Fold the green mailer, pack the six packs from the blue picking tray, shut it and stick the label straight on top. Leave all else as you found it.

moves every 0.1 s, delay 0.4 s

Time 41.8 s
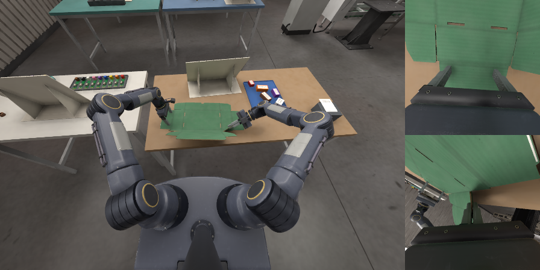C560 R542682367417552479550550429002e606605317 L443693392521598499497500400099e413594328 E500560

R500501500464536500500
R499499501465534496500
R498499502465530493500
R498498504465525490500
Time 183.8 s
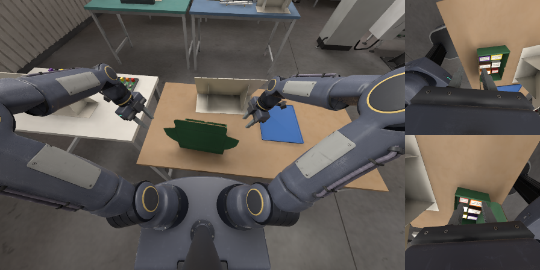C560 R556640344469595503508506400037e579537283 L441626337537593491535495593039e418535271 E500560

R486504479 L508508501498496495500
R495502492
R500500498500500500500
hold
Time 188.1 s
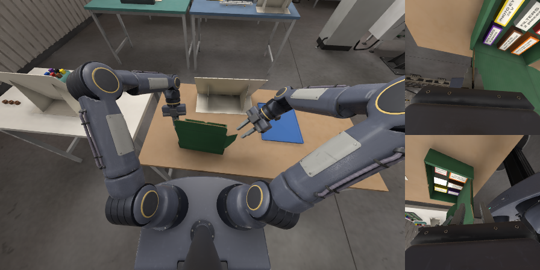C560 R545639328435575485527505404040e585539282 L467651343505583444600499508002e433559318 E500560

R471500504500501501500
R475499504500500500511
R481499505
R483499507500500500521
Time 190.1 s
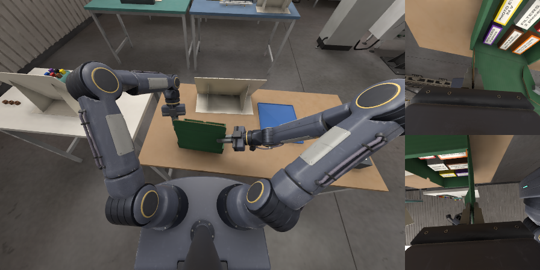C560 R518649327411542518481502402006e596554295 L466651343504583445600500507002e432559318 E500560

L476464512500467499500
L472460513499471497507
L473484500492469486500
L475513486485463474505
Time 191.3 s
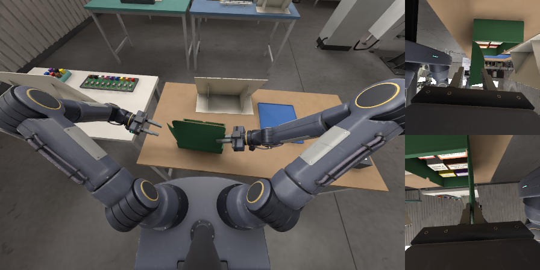C560 R518649327411542518482502402006e597554295 L446649340589542485518497598040e399562300 E500560

L524499488501498500500
L522499494501499500511
L519499499
L517499501500500500521
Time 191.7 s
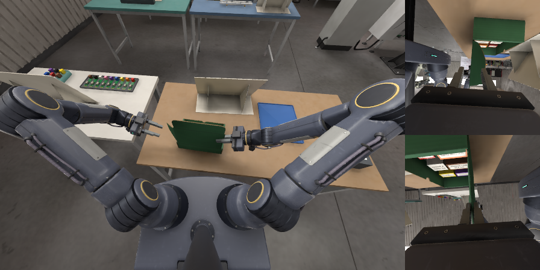C560 R518649327411542518482502402006e597554295 L448649338590542486516497599040e398562299 E500560

L519499502
L523499502500500500506
L526499502
L527499501500500500477
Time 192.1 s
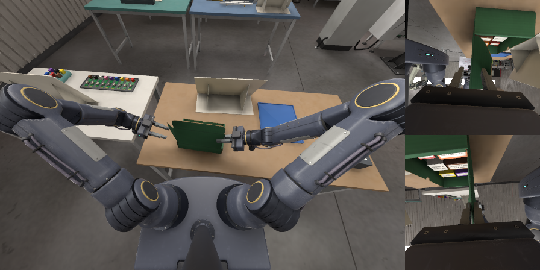C560 R518649327411542518482502402006e597554295 L456649336590542488515496599044e400560299 E500560

L526499499
L523499495500501500475
L518499491
L515499490501500500490
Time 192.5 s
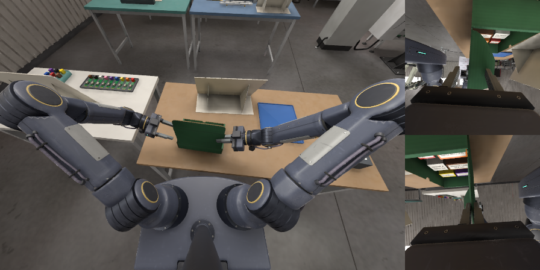C560 R518649327411542518482502402006e597554295 L466649338590542488515497599053e402560301 E500560

L509500489500500500479
L504500491
hold
L502500496500501500522
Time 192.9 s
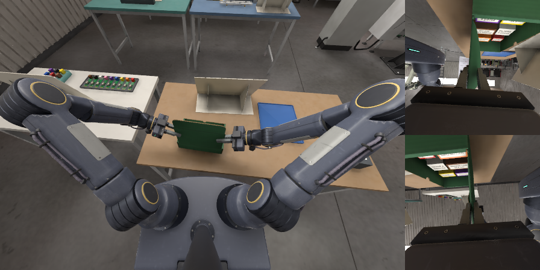C560 R518649327411542518481502402006e597554295 L474649336590542488515497599016e404559302 E500560

L501499500
L498499505500501500540
L492499510501501500540
L486500513500501500540
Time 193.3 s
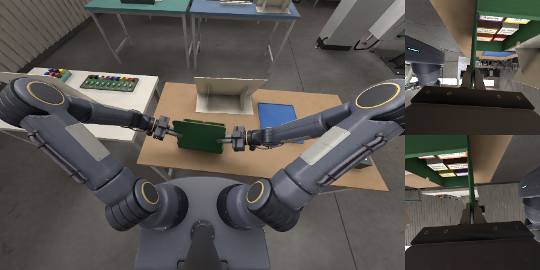C560 R518649327411542518482503402006e597554295 L475649334590542489514497599007e404558302 E500560

L481500514500501500532
L478500513500500500520
L472499509
L467497504
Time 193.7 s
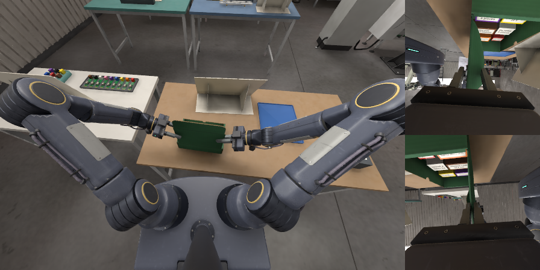C560 R518649327411542517482502402006e596554295 L473648337590542488515496599047e404559302 E500560

L468488492
L476475480500500502484
L487461469501500506500
L500454465501500510470
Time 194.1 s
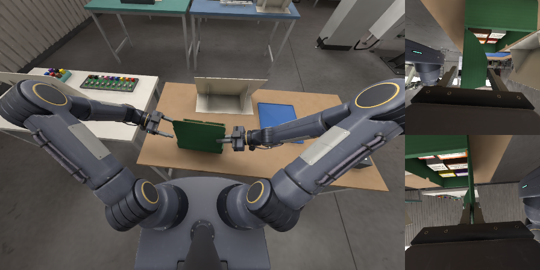C560 R518649327411542517482502402006e596554295 L463648342590542488515497599074e403561303 E500560

L515454464501501512500
L527460467501501513464
L542470473501500513500
L553481479500500512500
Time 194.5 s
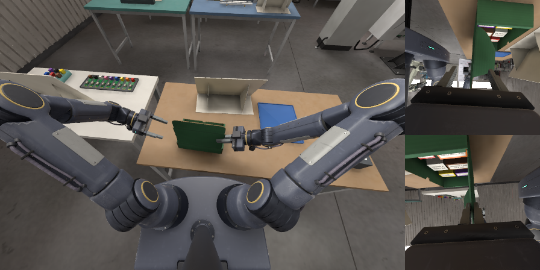C560 R518649327411542517482502402006e597554295 L455637333587547489514497599074e403552292 E500560

L558487483500500512500
L559488485501500512500
L561491488501500509500
L561496493500500505500
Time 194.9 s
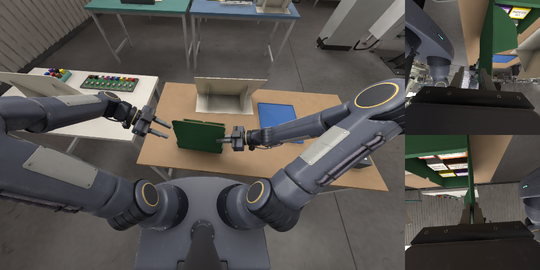C560 R518649328411542518482502402006e597554296 L468622321577563490515498599038e415536270 E500560

L552500498
L542501500
L525501500
L509500500
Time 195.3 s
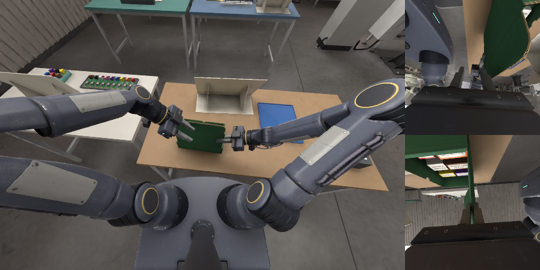C560 R517649328411542518482502402006e596554296 L493618316566574490515500599038e420533264 E500560

hold
hold
hold
hold
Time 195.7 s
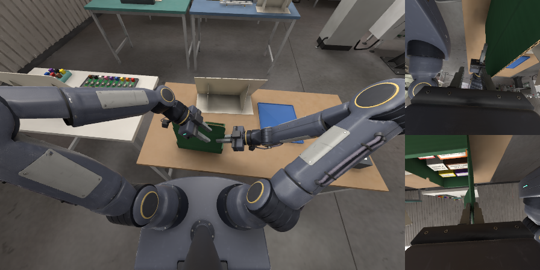C560 R517649327411542517482502402006e596554295 L507619316566575489515501599038e423534274 E500560

L499499500
hold
L499500500
hold
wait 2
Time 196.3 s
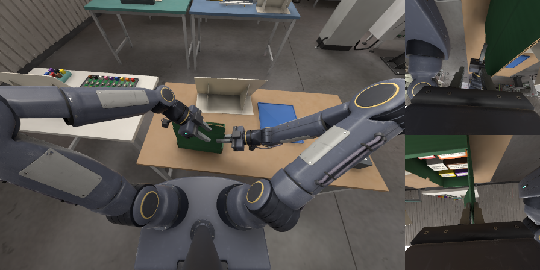C560 R518649327411542518482502402006e596554295 L507619316566574490515500599038e423534274 E500560

L500499504
L501499510
L503498514
L504497514
L506498514
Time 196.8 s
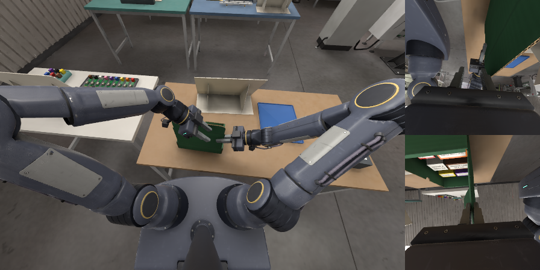C560 R518649327411542518482502402006e596554295 L507619316566574490515500599038e423534274 E500560

L507499515501500500500e501505517
L507503516
R498500496 L506508517501500499507
L505515514
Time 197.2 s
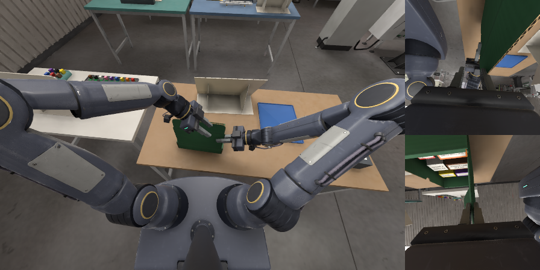C560 R518649328411542517481501402006e596554295 L508618322566574489515501599038e424535278 E500560

L504519508501500499509
L503521503
R499500497501498500523 L503520501500500500500
R498500501501497500500 L502519499
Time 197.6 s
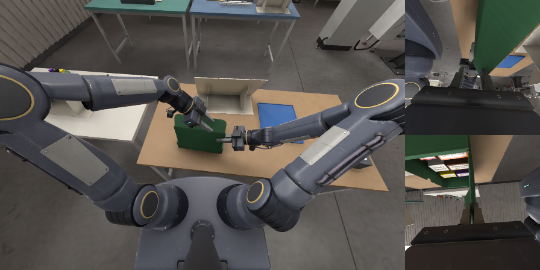C560 R518649328411542519480501402006e597554295 L510621329566574489515501599038e424537285 E500560

R498499506501496500540 L502516498
R505499509500497500540 L501513497
R514499509500499500540 L501510497
R522499508500500500530 L501506497
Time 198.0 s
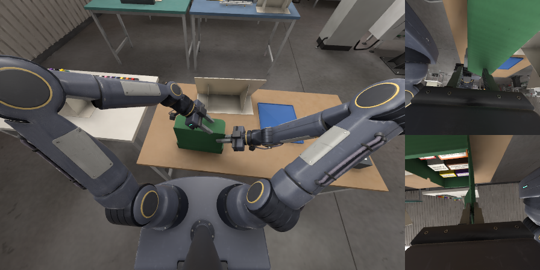C560 R518649327411542517482502402007e597554295 L511628331566574491515499599047e425539291 E500560

R525499506500500500518
R530499501 L501502498
R531500494500500500486
R525506481 L501502497
